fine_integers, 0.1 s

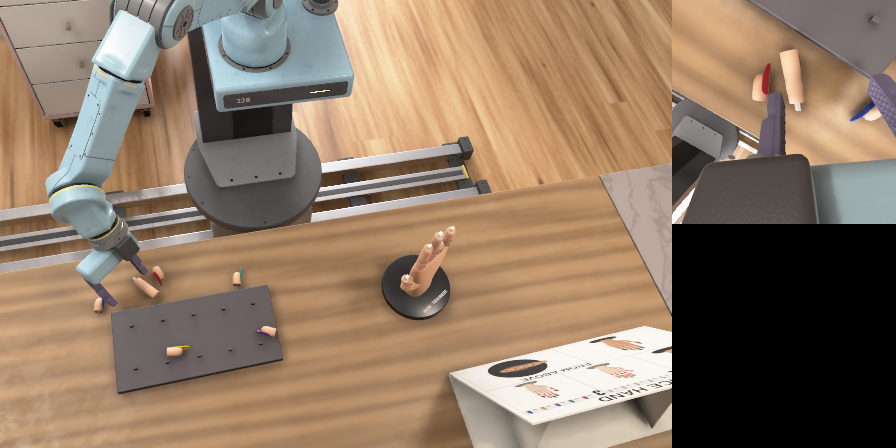R 595 -308 47, 36 34 -87, 66 -75 -1, 66. Base. Camera 1141 -174 1129, -46 20 -87, 23 97 10
59526,-30753,4735,-26784,-10122,-7027,6614,0,0,0

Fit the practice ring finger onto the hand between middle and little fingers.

59385,-30743,4635,-26784,-10122,-7027,2614,0,1,0
